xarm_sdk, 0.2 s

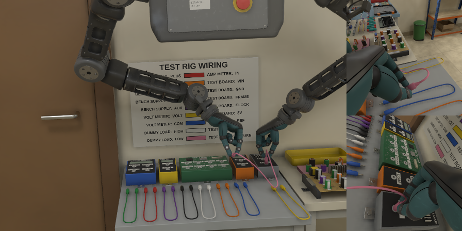R 309 -213 75, -2 3 -100, 42 91 2, 0, tips 15 38 124, 16 56 125, 6 44 65, -10 42 57. L 164 -72 138, -50 0 -86, -1 100 0, 0, tips 15 -37 125, 16 -58 126, 7 -44 63, -10 -42 56. Base. Camera -1296 153 610, 97 -3 -23, -4 -100 -4
right.set_servo_cartesian([308.7, -212.6, 75.5, 178.8, -1.9, 155.5])
right.set_gripper_position(0)
right.move_thumb(14.6, 38.5, 123.7)
right.move_index(16.2, 56.4, 124.6)
right.move_middle(6.4, 44.3, 64.8)
right.move_ring(-10.2, 42.4, 57.3)
left.set_servo_cartesian([164.4, -72.2, 137.9, 179.8, -30.3, -179.3])
left.set_gripper_position(0)
left.move_thumb(14.6, -37.3, 125.3)
left.move_index(15.9, -57.9, 126.4)
left.move_middle(6.6, -44.2, 63.4)
left.move_ring(-9.9, -42.0, 55.8)
base.move(0.0, 0.0, 0.0)

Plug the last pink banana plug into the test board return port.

right.set_servo_cartesian([303.7, -213.8, 65.5, 179.2, -2.1, 155.5])
right.move_thumb(15.9, 44.7, 121.8)
right.move_index(17.2, 49.8, 122.7)
right.move_middle(6.4, 44.3, 64.9)
right.move_ring(-10.1, 42.0, 56.9)
left.set_servo_cartesian([163.4, -71.5, 138.0, 179.7, -30.3, -179.3])
left.move_thumb(16.0, -50.8, 121.1)
left.move_index(17.9, -45.3, 122.2)
left.move_middle(6.6, -44.1, 63.2)
left.move_ring(-9.9, -42.0, 55.7)
